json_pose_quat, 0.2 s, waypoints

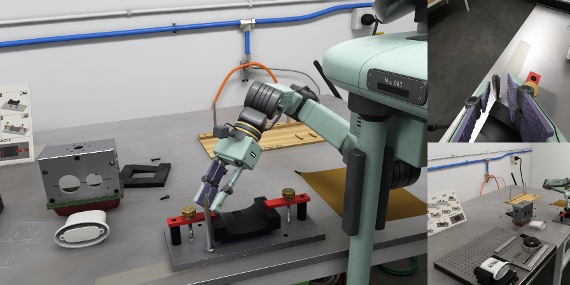R 221 413 130, -34 62 -70, 87 49 0, 26. Base. Camera -461 563 516, 91 -22 -35, -25 -97 -6
{"arm": {"position": [0.221, 0.413, 0.130], "rotation": [0.331, -0.468, -0.796, -0.195], "gripper": 0.026}, "base": [0.000, 0.000, 0.000]}

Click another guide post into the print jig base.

{"arm": {"position": [0.315, 0.378, 0.140], "rotation": [0.313, -0.536, -0.752, -0.223]}}
